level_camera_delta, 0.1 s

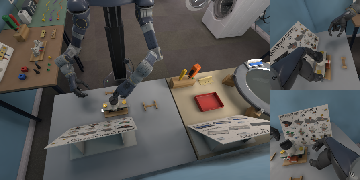R -298 712 400, 72 68 -12, -18 1 -98, 35, tips 14 22 124, 24 71 125, 6 72 125, -10 40 66, -21 39 59. L -67 668 370, -18 97 17, 73 1 69, 69, tips 15 -5 125, 23 -88 126, 6 -88 125, -10 -40 66, -22 -39 60. Base. Camera 863, 3 86 50, 100 -3 0

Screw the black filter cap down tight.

R500500500500500500501t500500500i500501501m500501500r500501500l500500499 L518500511508474508501t500500500i500500500m500500500l500500500 B500500500
